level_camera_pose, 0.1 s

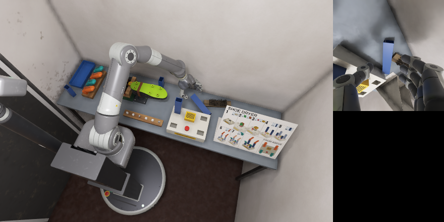R 174 1221 749, 43 90 -7, 77 -33 54, 71, tips 0 -53 177, 30 42 179, 0 42 178, -30 42 178. Base. Camera 1368, -1 90 44, 100 1 0
R543805437543590493577467554071t500500500i500500500m500500500r500500500 B500500500

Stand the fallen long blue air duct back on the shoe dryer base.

R549817438546589493577464553061t500508500i500497500m500498500r500498500
